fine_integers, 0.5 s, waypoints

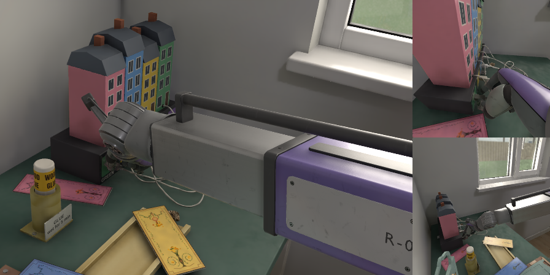R 791 -267 43, 58 -1 -81, -10 -99 -6, 0, tips 10 42 119, 17 62 122, 7 33 70, -8 29 64, -17 31 57. Base. Camera 267 383 551, 40 -79 -46, -86 -50 11
79104,-26747,4267,-29583,1827,-9488,0,993,4231,11907,1716,6223,12238,708,3253,6962,-796,2864,6419,-1698,3105,5673,0,0,0

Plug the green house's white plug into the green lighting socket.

79175,-26818,4276,-29573,1808,-9496,0,1290,4987,11627,1677,5309,12020,706,3251,6946,-781,2820,6384,-1662,3102,5703,10,0,4
